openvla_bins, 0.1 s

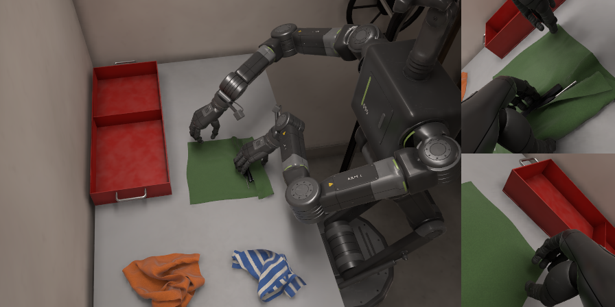R -83 -55 1539, 0 62 78, -94 27 -21, 28, tips 15 25 124, 21 68 125, 4 68 126, -12 69 121, -28 70 110. L 74 33 1520, -1 62 78, 99 -10 9, 67, tips 15 -8 124, 21 -91 126, 4 -90 125, -13 -86 122, -28 -87 109. Base. Camera 1234, 0 -62 -79

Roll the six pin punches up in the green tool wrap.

128 128 128 128 128 128 74 128 128 128 128 128 128 128 128 128 128 128 128 128 128 128 128 128 128 128 128 128 139 128 128 128 128 128 128 128 128 128 128 128 128 128 129 128 128 128 128
